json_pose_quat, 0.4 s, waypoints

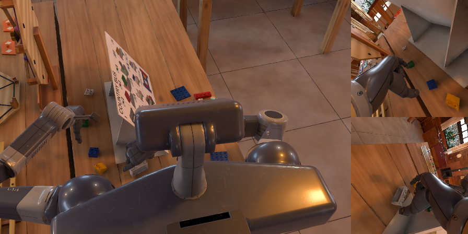R 382 85 59, 33 13 -93, -36 93 0, 55, tips 15 -1 125, 15 95 125, 6 43 74, -10 40 65, -22 39 59. L 523 259 112, 0 0 -100, -98 18 0, 48, tips 15 -3 124, 15 -90 125, 6 -43 74, -10 -40 66, -21 -39 59. Base. Camera -319 101 1129, 63 -13 -77, -21 -98 0
{"right": {"position": [0.382, 0.085, 0.059], "rotation": [0.178, -0.182, 0.967, 0.033], "gripper": 0.055, "thumb": [0.015, -0.001, 0.125], "index": [0.015, 0.095, 0.125], "middle": [0.006, 0.043, 0.074], "ring": [-0.010, 0.040, 0.065], "little": [-0.022, 0.039, 0.059]}, "left": {"position": [0.523, 0.259, 0.112], "rotation": [0.000, -0.642, 0.767, 0.000], "gripper": 0.048, "thumb": [0.015, -0.003, 0.124], "index": [0.015, -0.090, 0.125], "middle": [0.006, -0.043, 0.074], "ring": [-0.010, -0.040, 0.066], "little": [-0.021, -0.039, 0.059]}, "base": [0.000, 0.000, 0.000]}

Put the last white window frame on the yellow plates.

{"right": {"position": [0.383, 0.084, 0.058], "rotation": [0.177, -0.181, 0.967, 0.034], "thumb": [0.014, 0.000, 0.125], "middle": [0.006, 0.044, 0.073], "ring": [-0.010, 0.040, 0.066]}, "left": {"gripper": 0.049, "middle": [0.006, -0.043, 0.073], "ring": [-0.010, -0.040, 0.065], "little": [-0.020, -0.039, 0.059]}}
